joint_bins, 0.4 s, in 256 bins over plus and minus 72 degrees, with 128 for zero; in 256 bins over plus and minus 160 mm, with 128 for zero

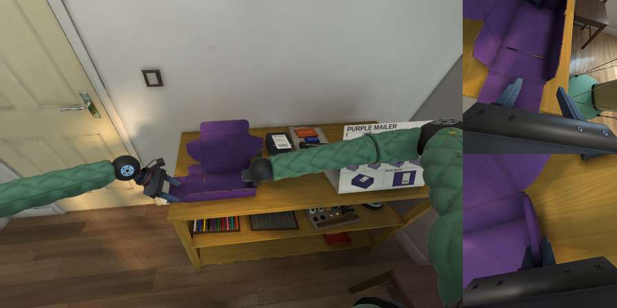R joints 80 50 -110 127 33 -72 94, 654 -168 825, 53 -1 -85, -2 -100 -1, 9. L joints 65 63 -88 123 95 -45 139, 594 163 862, 0 -65 -76, -100 0 0, 70. Torso joints 698. Camera 144 -9 1463, 73 -9 -68, -12 -99 0

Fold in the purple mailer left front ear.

128 128 128 128 128 128 128 16 131 121 118 145 84 106 171 161 128
